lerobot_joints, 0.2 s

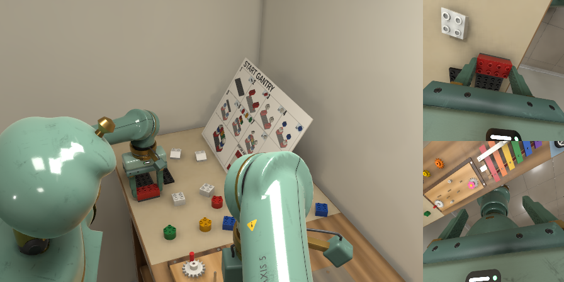R joints 138 27 -85 105 -99 126 -141, 403 -84 318, 0 0 -100, 0 -100 0, 110. L joints 134 131 -113 122 118 -125 -36, 234 557 27, 0 0 -100, -96 -29 0, 62. Torso joints 214. Base. Camera 304 -441 821, 9 84 -54, 99 -10 1
{"right_j1.pos": 137.8, "right_j2.pos": 27.2, "right_j3.pos": -84.6, "right_j4.pos": 105.3, "right_j5.pos": -99.1, "right_j6.pos": 125.9, "right_j7.pos": -141.3, "right_grip.pos": 100, "left_j1.pos": 133.7, "left_j2.pos": 130.5, "left_j3.pos": -112.7, "left_j4.pos": 121.7, "left_j5.pos": 117.8, "left_j6.pos": -124.8, "left_j7.pos": -35.9, "left_grip.pos": 57, "t1.pos": 214.1, "forward.pos": 0.0, "left.pos": 0.0, "turn_left.pos": 0.0}

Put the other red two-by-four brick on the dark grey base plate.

{"right_j1.pos": 137.9, "right_j2.pos": 27.1, "right_j3.pos": -84.6, "right_j4.pos": 105.2, "right_j5.pos": -99.1, "right_j6.pos": 125.9, "right_j7.pos": -141.3, "right_grip.pos": 100, "left_j1.pos": 134.0, "left_j2.pos": 130.7, "left_j3.pos": -113.2, "left_j4.pos": 121.5, "left_j5.pos": 117.5, "left_j6.pos": -124.4, "left_j7.pos": -36.3, "left_grip.pos": 48, "t1.pos": 214.1, "forward.pos": 0.1, "left.pos": -0.1, "turn_left.pos": 0.0}
